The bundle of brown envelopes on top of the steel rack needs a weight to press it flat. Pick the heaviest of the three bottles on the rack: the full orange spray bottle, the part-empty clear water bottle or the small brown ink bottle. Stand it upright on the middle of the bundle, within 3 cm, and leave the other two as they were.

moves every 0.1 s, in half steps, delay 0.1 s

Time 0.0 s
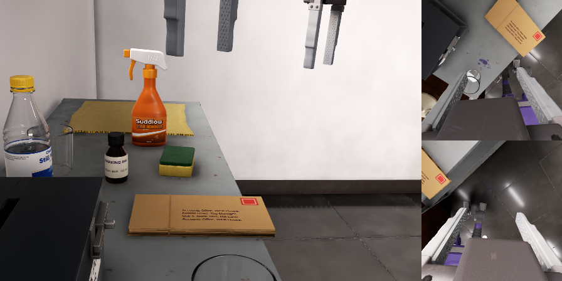C518 R551527439500600500560500580080e633473377 L497515367500600500560500580080e578474308

hold
R491502505503500503500
R478506512506498509497
R462510521510496514500
R446512529514494521495
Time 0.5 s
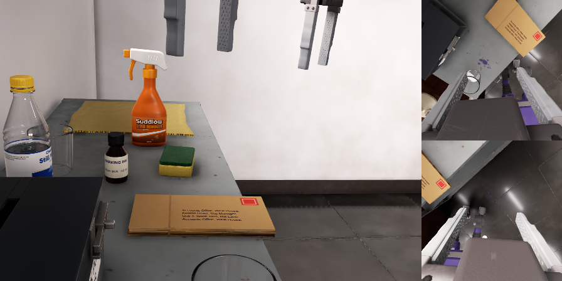C518 R548527441496600503560500580080e633474377 L497515367500600500560500580080e578474308

R433514535518492526500
R428516538520492530500
R424516539520492530500
R424516539520492530496
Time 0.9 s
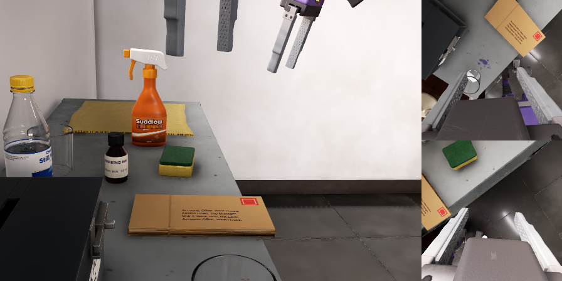C518 R533531449476596515555500584075e632474378 L497515367500600500560500580080e578474308

R424514539521492532500
R424514539519492532500
R426514539519492532500
R426512539519492532495
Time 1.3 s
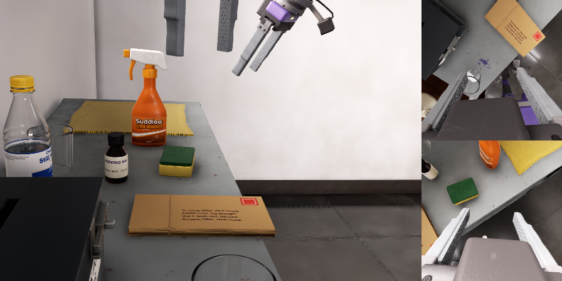C518 R516534457454585526550500587071e630475379 L497515367500600500560500580080e578474308

R425512537517492533500
R425512537517492533500
R425512537515492533500
R425512537515492533497
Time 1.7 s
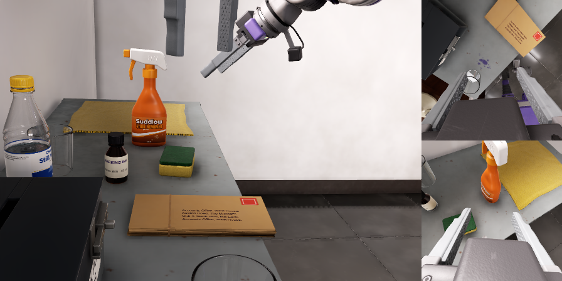C518 R500537465434567533544500590066e625477383 L497515367500600500560500580080e578474308

R433510535515492531500
R442508530514494527500
R454506523510496522500
R469504515506496515500
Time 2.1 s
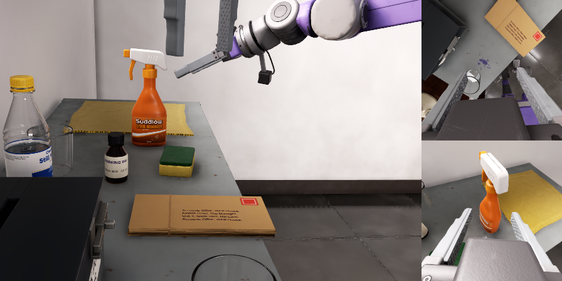C518 R486539472419547535540500592063e617482389 L497515367500600500560500580080e578474308

R484502509502498508500
R494502502501498504500
hold
hold
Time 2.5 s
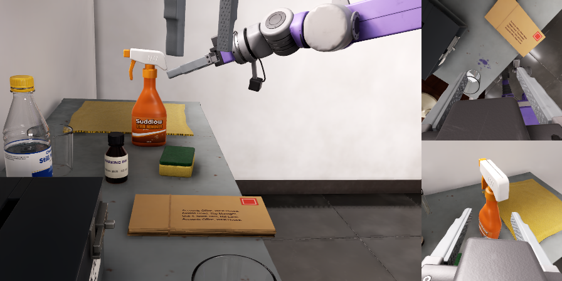C518 R483539474416542534538500592063e614485392 L497515367500600500560500580080e578474308

R498500501
R485506506
R472514512
R461520517
